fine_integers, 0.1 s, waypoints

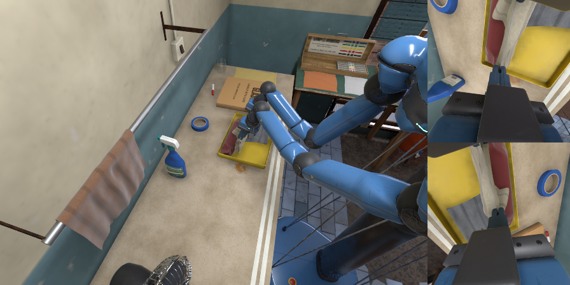R 521 -413 988, 34 5 -94, 93 -11 34, 2. L 532 -283 988, 34 -8 -94, -94 6 -34, 4. Base. Camera 455 525 1845, 18 -64 -75, -97 -26 -1
52075,-41314,98773,21652,19507,4383,218,53186,-28267,98788,-19754,21364,-4274,418,0,0,0

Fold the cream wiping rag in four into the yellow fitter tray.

49679,-40829,97030,21772,19601,4221,0,50705,-27722,96960,-19275,21482,-4697,0,10,47,2
